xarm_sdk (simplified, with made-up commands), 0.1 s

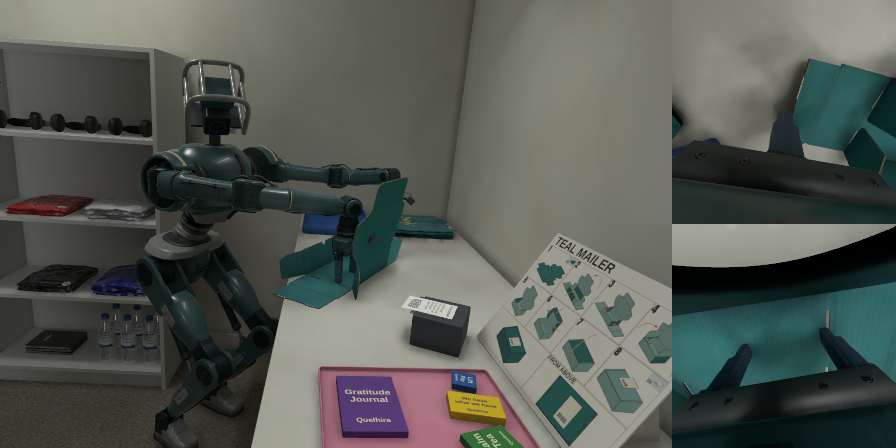R 546 13 15, 2 0 -100, 7 -100 0, 95. L 527 347 69, -1 1 -100, -1 -100 -1, 0. Base. Camera 1107 -1132 502, -45 86 -25, 87 48 7
right.set_servo_cartesian([546.3, 12.9, 14.9, 179.9, -1.2, 3.8])
right.set_gripper_position(736)
left.set_servo_cartesian([526.8, 346.9, 69.4, -179.5, 0.5, -0.6])
left.set_gripper_position(0)
base.move(0.0, 0.0, 0.0)

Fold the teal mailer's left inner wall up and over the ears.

right.set_servo_cartesian([543.4, 11.8, -2.9, 178.8, -0.7, 4.7])
right.set_gripper_position(740)
left.set_servo_cartesian([528.5, 334.7, 77.9, -182.3, 0.4, -1.1])
left.set_gripper_position(3)
base.move(-0.1, 0.0, 0.0)
